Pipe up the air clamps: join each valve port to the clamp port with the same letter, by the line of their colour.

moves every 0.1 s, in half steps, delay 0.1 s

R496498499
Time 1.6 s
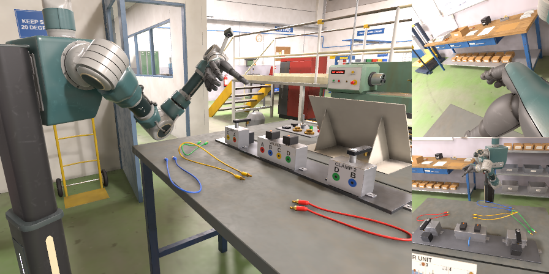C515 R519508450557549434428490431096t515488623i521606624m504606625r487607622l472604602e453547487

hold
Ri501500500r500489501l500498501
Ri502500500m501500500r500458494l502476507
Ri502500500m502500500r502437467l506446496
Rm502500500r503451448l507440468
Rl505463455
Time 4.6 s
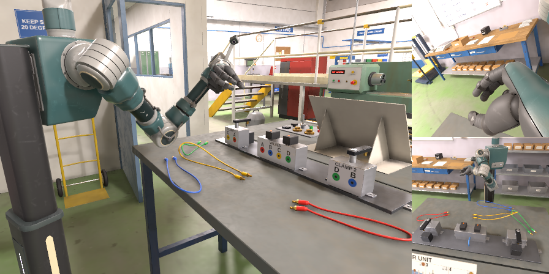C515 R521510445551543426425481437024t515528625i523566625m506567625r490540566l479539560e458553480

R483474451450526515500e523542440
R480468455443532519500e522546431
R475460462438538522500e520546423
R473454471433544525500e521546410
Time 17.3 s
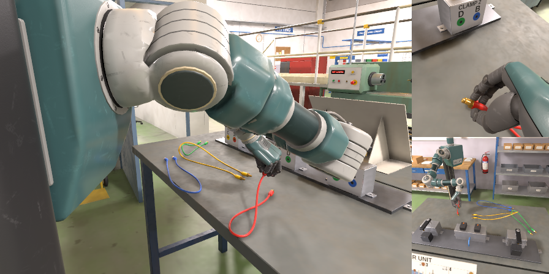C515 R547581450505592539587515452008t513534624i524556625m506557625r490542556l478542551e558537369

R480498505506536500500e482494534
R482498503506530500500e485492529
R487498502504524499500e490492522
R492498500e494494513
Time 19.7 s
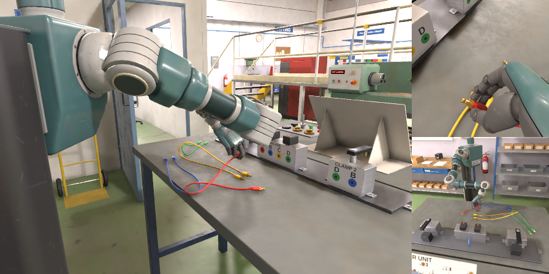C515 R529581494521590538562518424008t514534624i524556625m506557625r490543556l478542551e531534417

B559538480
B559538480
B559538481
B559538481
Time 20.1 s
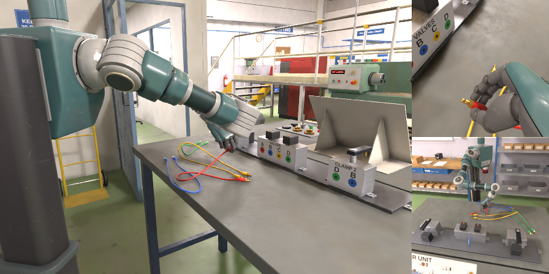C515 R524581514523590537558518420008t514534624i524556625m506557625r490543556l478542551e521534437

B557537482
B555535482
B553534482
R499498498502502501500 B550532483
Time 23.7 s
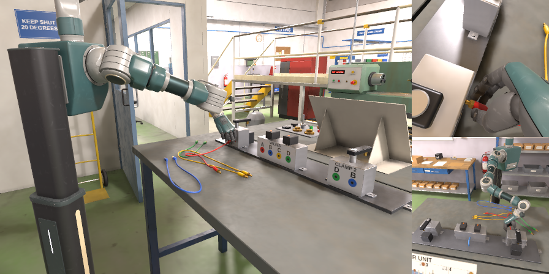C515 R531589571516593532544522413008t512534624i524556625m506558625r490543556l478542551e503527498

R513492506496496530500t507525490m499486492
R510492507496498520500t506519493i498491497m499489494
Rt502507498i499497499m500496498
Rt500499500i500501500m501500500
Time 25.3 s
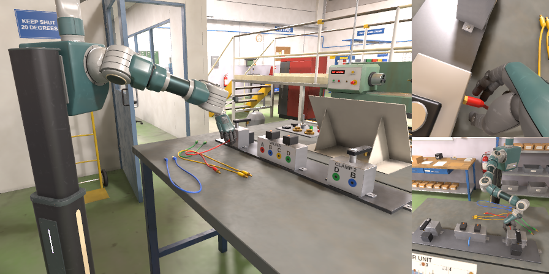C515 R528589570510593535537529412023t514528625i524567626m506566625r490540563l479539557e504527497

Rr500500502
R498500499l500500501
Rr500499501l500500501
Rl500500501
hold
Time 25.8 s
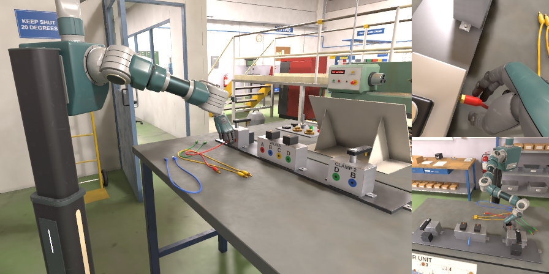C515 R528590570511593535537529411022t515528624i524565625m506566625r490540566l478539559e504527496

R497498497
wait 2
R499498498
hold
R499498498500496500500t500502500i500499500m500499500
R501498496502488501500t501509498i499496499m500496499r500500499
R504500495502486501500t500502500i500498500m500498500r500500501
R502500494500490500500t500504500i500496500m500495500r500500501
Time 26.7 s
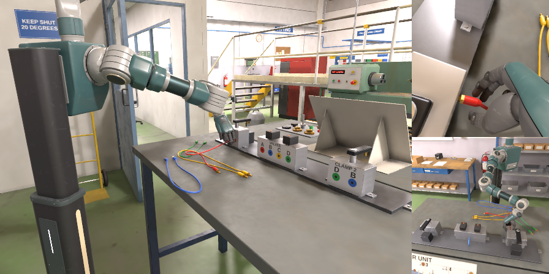C515 R528590570510593536540529413018t515531624i524564625m506564625r490540566l478539559e505527495

R499498498t500497501
Ri500496500m500495500
Ri500496500m500495500
Ri500495500m500495500
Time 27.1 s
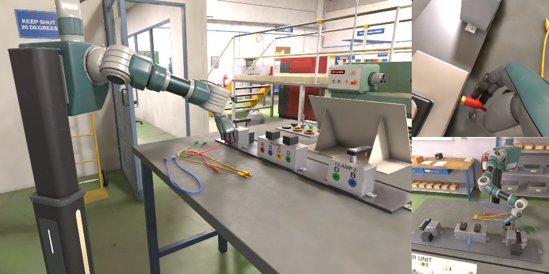C515 R528590569508593536543529415013t515531625i524560625m506559625r490540566l478539559e505526494

Ri500495500m500495500
Ri500501500m500495500
Rt501511497i499496498m500496498r500501499
Rt502522493i498491496m499492495r500500497l501501498
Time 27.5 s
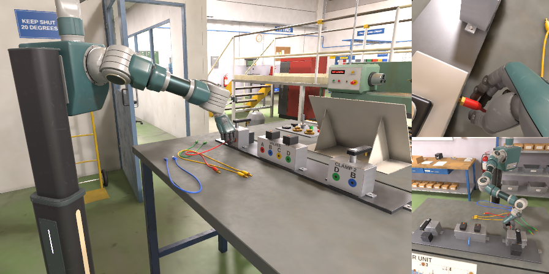C515 R528590569508593536543529415010t515530625i524556626m506554626r490540566l478539559e505526493

Rt503527490i497487495m499489493l501501497
Rr500500497
R496498499499504502500r500500497l501500498
R497496503496512505500t503525490r500500497l500500498
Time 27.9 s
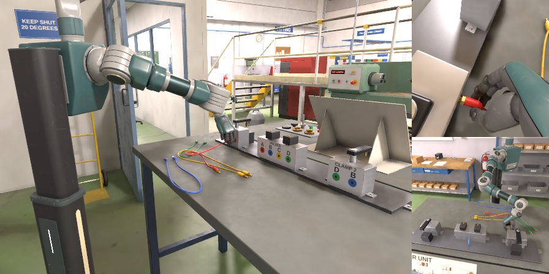C515 R528590569508593536543529415005t515534624i523556625m507552624r490540563l479540557e505526494

R496496505496514505500i498487495r500500497l500500498
Rt503526489r500500497l500500498
Rt504529488i497485494m497487493l500501498
Rr500501497l500501498
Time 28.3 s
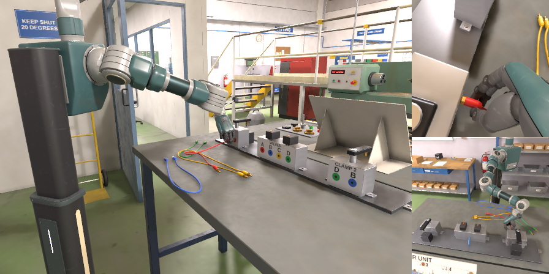C515 R528589570508594533536529411005t515534624i524555625m508553624r491540559l479540554e504527496

Rl500501498
Rt504530487i498485494
Rr499501499l500501499
hold
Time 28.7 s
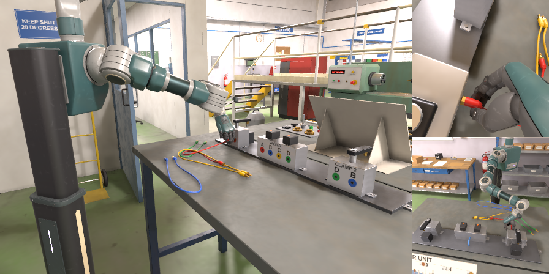C515 R528589570508594534536529411004t515535624i523555625m508552624r491541557l479541552e504527496

R500502500t504531486i496484493m497486492r499502499
R502502501
R505502504
R507500504
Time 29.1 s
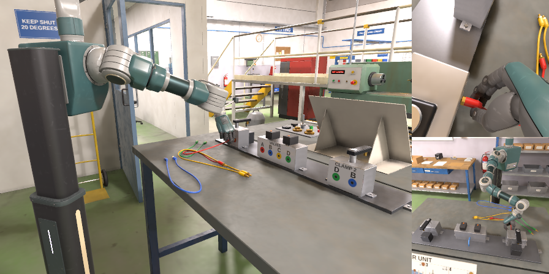C515 R528590570508594534536529411004t514535624i524555625m508552624r490542556l478542551e504527496

R511498505
R513498506
R514498508
R515494504
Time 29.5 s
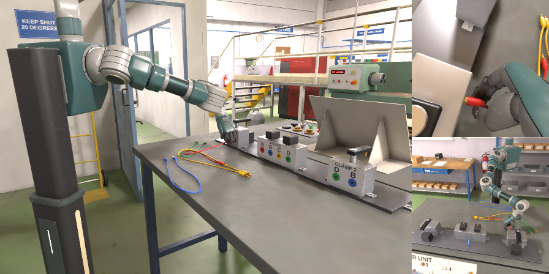C515 R529591571507594533537529411000t512540622i524554625m507550623r490543556l478542551e503527498

R516490502
R516490502t507524489i497485494m498490495
hold
hold
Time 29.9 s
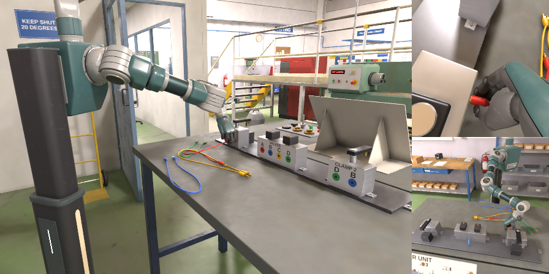C515 R530591572507594533536529411000t512541622i524553625m506548623r490543556l478542551e503527499

Rt507525488m500489494
hold
R507490498t503513495i497493497m500494497
R497496497t500501500i499500500m500501500
R493498496t500499500i500501500
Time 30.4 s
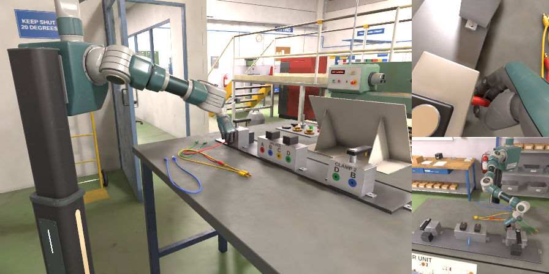C515 R530591572507594533536529411000t512541622i524553625m504548623r490543556l478542551e503527499

R493498496500500500500t500499500i501501500m500502500
R493498496t500499500i501502500m500502500
Rt500498500i500503500m500503500
R491494493501500498500t501490500i500510500m500511501r500500503l500499503
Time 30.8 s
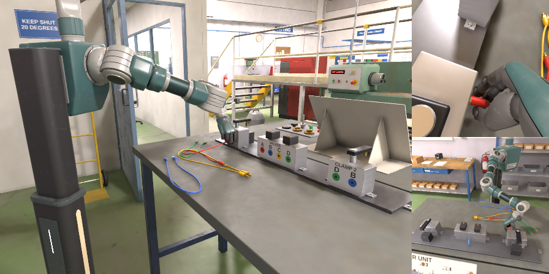C515 R530591571507594534536529411000t512538623i525555625m504551624r490543556l478542551e503527498

R487486488504502493500t502488501i499511500m501513501r500499504
R485484487504502493500t502492501m501511501r500498507l501498506
Rt502497501m501506501l500499503
Rr500501503l500500503
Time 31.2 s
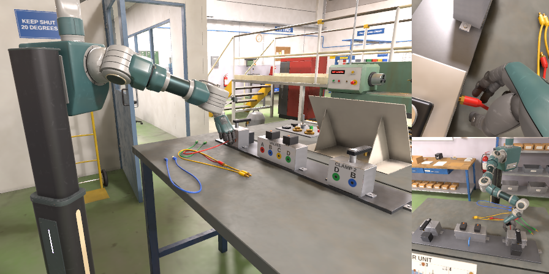C515 R528589570511593535537529412022t514527624i524566625m505564625r490541562l478540556e504527495

Rm501501500r500500502l500500502
Rm501501500r500500502
hold
R499498498500498500500t500503500i500498500m500497500r500499502l501499501
R501498496500492500500i500499500m500499500r500499501
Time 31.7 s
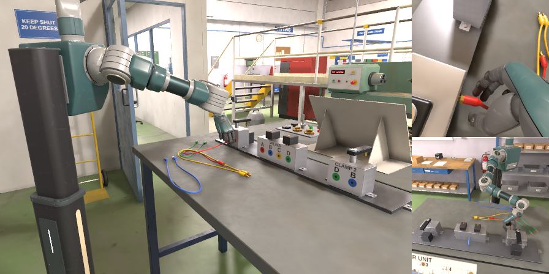C515 R528589570511593535537529412024t515527624i524566625m506566625r490541565l478540558e504527495

R503498497499484502500t501512497i499494499m500494498r500500499l501500499
R503498497t501500500i500499500m500499500r501500500l500500501
Rt501509498i499495499m500495499r500500499l500500499
Rt502517494i499492497m499492497r500500497l500501498
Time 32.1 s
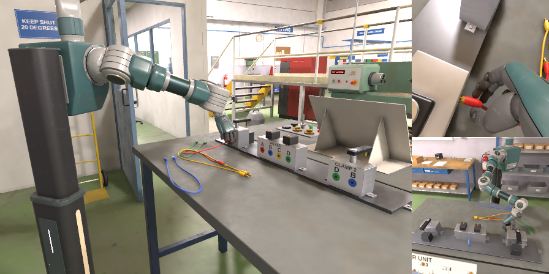C515 R528589570507593536543529414013t515534623i523562625m506562624r490540565l479539559e505526494

Rt502520493i499490497m499491496l501501497
Rt503522491i499489497m500491496r500500497
Rt503523490i498489496m500490496r500500497l501501498
R496498499498506501500t503523490i498488496l500500498
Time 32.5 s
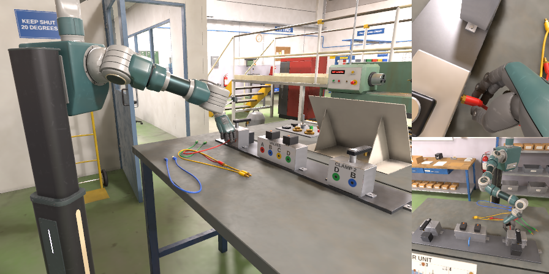C515 R528589570507593536543529414007t515537623i524560624m506558623r490540562l479540556e505526494

R497498503497512503500t503524490m499489496r500500497l500500498
R497498503499512504500t503525489l500500498
Ri498487495r500501497l500501498
Rt504525489m499488494l500501498
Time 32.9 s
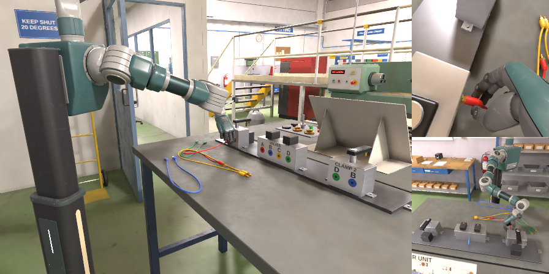C515 R528589570508594534537529412006t515538623i523559625m506558624r490540559l479540554e504526496

Rl500501498
Rt504528487i497486495m500487494r499501499
R498496501t505530486i497485494m500486493
R496498505i497484494r500501499
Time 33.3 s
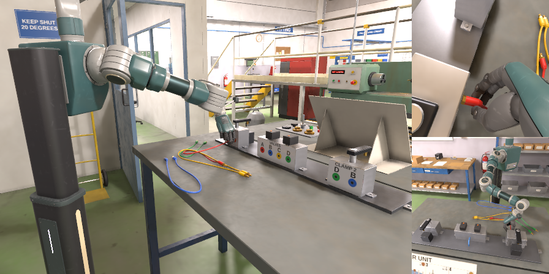C515 R528589570508594534536529412006t514538623i523559625m506558624r490542557l478541551e504526496

R500498506m499485493r500501499
R505498505t505530485
R509498505i498483493
R512498508
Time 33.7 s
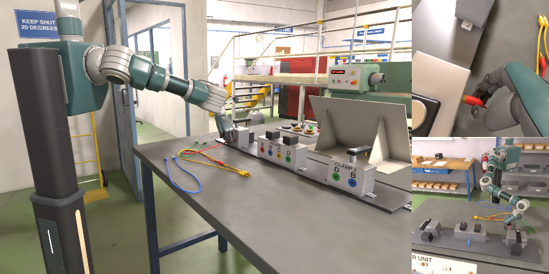C515 R528589571507594534536529411005t514538623i522560625m507558624r490542556l478542551e504526497

R514498508
R516498509
R518498509
R520496510
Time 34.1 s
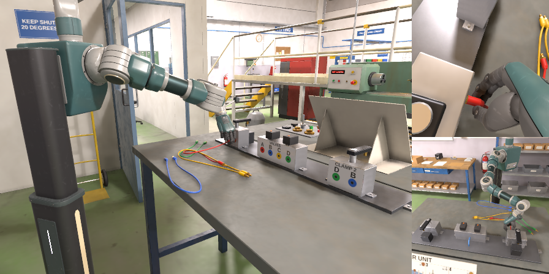C515 R529590571507594533536529411005t512539622i522559625m507558625r490543556l478542551e503526499

R516496509
hold
hold
R502496501
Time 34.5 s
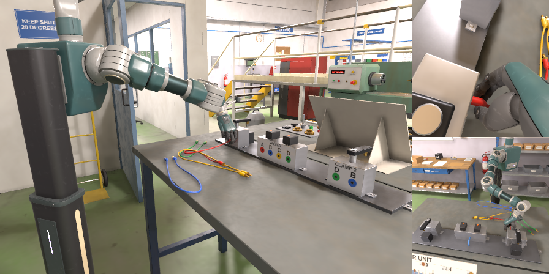C515 R530590572507594533536529411003t510540622i522559625m507558625r490543556l478542551e503526500

R497494497
R491492493
R488488490i498483493m498488493
hold
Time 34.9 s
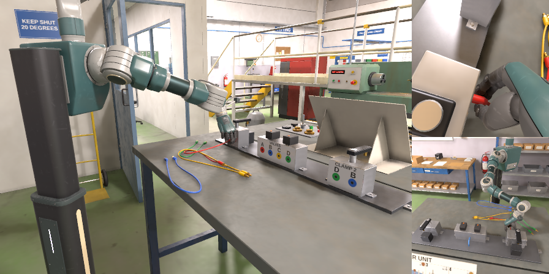C515 R530590573507594534536529412000t513543621i523558625m507553623r490543556l478542551e503527498

hold
hold
Rt505522489i498485494m499491495r500500501
Rt503507497i499495498m500501499r500500503l501498502
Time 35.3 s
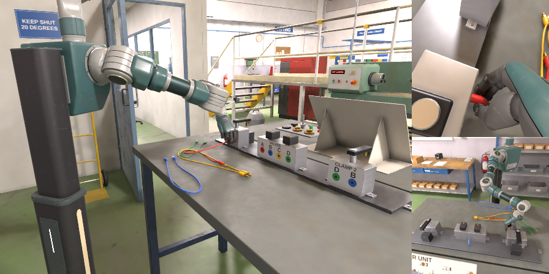C515 R529590573507594534536530412000t513543621i523558625m506552623r490543556l478542551e504526498

Rt502489502i500506500m500512502r500498508l501498505
R494490490498500499500t501483503i500509500m501516502r500499506l501498507
R488494490495498496500t500482503i500509500m501515502r500499503l500499506
R481506493490496493500t500489502m500507501r500500502
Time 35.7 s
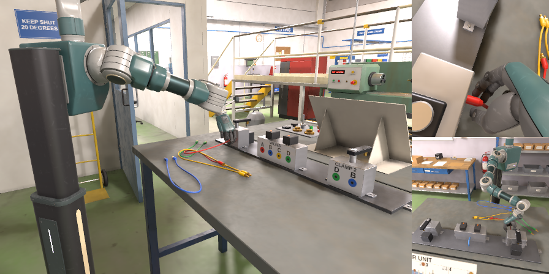C515 R529589571508594534536529411020t515531624i524565625m506565625r490541563l479539557e504526498

R473514492486494492500t500497500i499502500m500501500r500500502
R470514489484494491500r500500502
R467514484484494491500i500499500
R465516484486494492500t500504500i500498500m500497500r500499501
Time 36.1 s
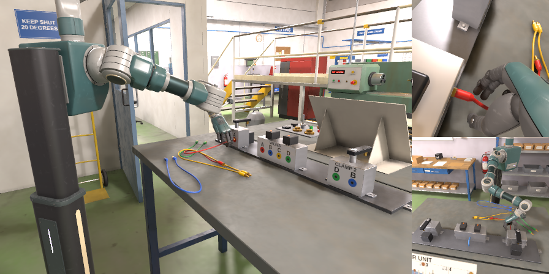C515 R524592569512596524541517411029t515525624i523569625m506569625r490541565l479539559e502527500

R468518482487496494500t500505500i500496500m500495500
R471518484489496495500i500496500m500495500
R480510490t500504500i500496500m500495500
R487502494t500504500i500496500m500495500
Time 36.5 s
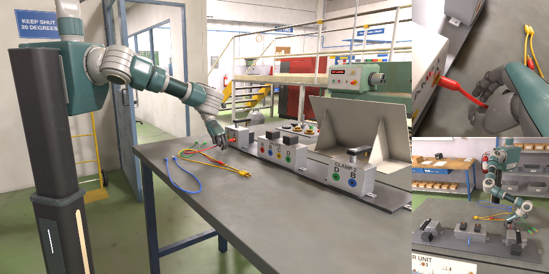C515 R518595566516597516545508411020t515530624i523565625m506564625r490540566l479539559e500530501

R480494488498500499500t500504500i500496500m500495500
R466490480t500504500i500496500m500495500e508490494
R449488473498502499500t500504500i500496500m500495500e515478492
R442486469498502499500t500504500i500496500m500495500e516472494
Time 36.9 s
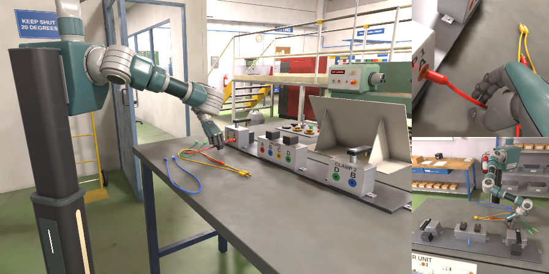C515 R514595563516597515545507411009t515534624i524560625m506557625r490540566l479539559e501529500

R441486467t500504500i500495500m500495500e516468496
R441486467498500499500t500504500i500495500m500495500e513468499
R441486467498502499500t499505500i500495500m500494500e510470503
R441484467t499505500i500495500m500494500e506472508
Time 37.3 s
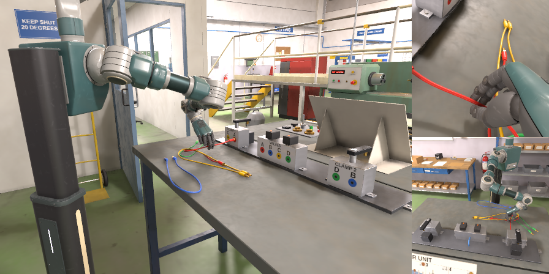C515 R502592557517597514545505411000t516539625i524555626m506551626r490540566l479539559e504523499

R445482468496502501500t499506499i500494499e507472506
R447482466t499507499i499493498e504476507
R449480469t499507499e504474507
R449480469498502499500i498496499m499497498e502478509
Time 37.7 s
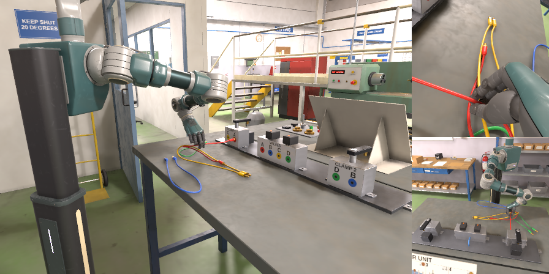C515 R492589550518598513543504410000t517540626i525552626m507548627r490540566l479539559e506517500

R451478469t499512495i498494498m499494496r500500499l500501499e501476511
R450478471t500518492i497490496m499491494r500500497l501500497e501472513
R454476472498500499500t500520492i497489496m499491495l501501497e501470513
R454476472496502499500r500500497e498474516
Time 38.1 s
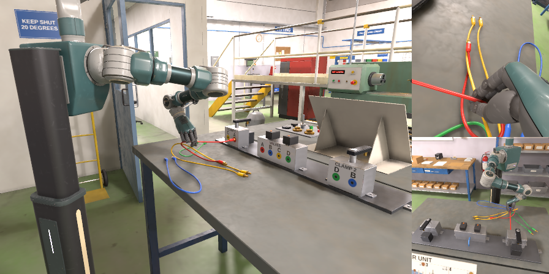C515 R483585545518598512542503410000t518543625i525551626m508546625r490540564l479539557e506512502

R454476472t499517493r500500497l501500498e498472516
R452476472l500500498e495472517
R448474471498500501500r500500497l500500498e495472517
R449476469t498517493l500500498e492468521
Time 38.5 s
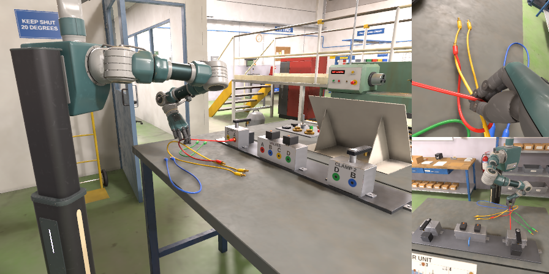C515 R476581540519598510541502409000t519544624i525552626m507543624r490540561l479540555e506506505

R450476471498500499500r500501497l500501498e492470521
R453478474498500499500l500501498e490470522
R462484479e494482513
Rr500501499l500501499
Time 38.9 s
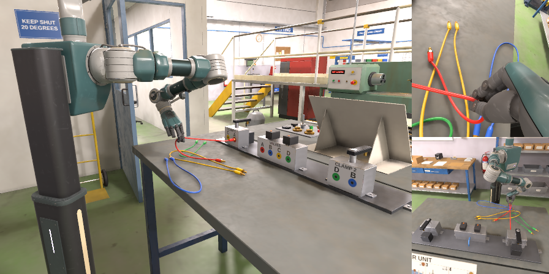C515 R470577536520598509540500408000t521543625i525552626m506542623r490541558l479541552e504500509

Rl500501499
Rr499501499
Rr499501499
hold
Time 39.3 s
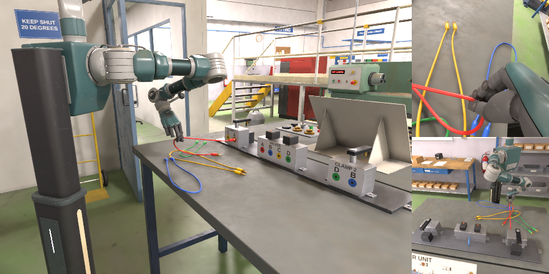C515 R469577536520598509540500408000t521543625i526552626m506542623r490542557l478542551e504499510

Rr500502499
hold
hold
hold
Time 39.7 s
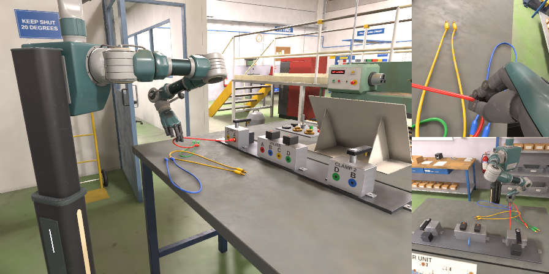C515 R469577536520598509540500408000t521543625i526552626m506541622r490543556l478542551e504499510

hold
hold
hold
hold
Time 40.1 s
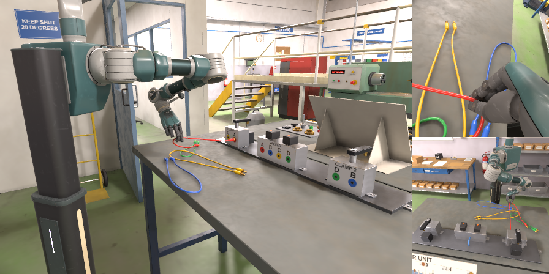C515 R469577536520598509540500408000t521543625i526552626m506541622r490543556l478542551e504499510

Re499494502
R485496494t495514494i496490496m499500499
R487496496t495511496i497491497m500501500e499486504
Rt495509497i497492497m500502501e498482506
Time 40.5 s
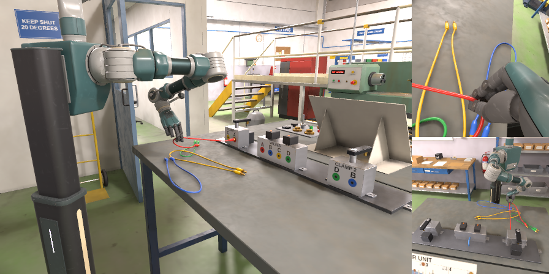C515 R469577536519598509540500408000t521543625i525553626m505541622r490543556l478542551e504498510

R488494497t494507497i497493497r500500501
Rt494507498m500502502r500499501l501500501
R489496495500500500500t493507497i498495498r500499502l501499502
Ri499496499r500499502
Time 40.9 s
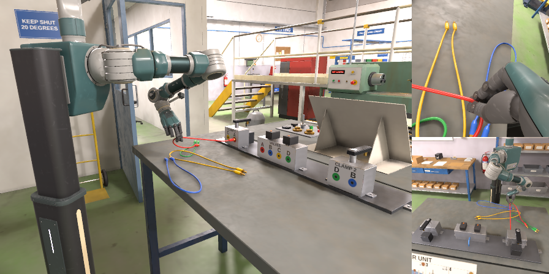C515 R469577536519598509540500408000t523540626i524550626m506543624r490543557l479542552e503496511

R490498497t493508497m500501500r500499503l500499502
R498498501t493508498i500498499l500499502
R507500506r500499502
R507500506t493507498l500500502
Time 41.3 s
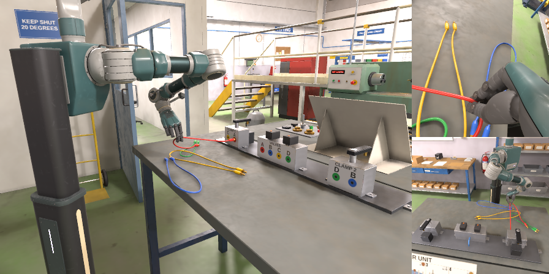C515 R470577536519598508540500408000t522539626i524550625m506545624r490541560l478540554e503496511

Rr500500501
Rr500500501
hold
hold
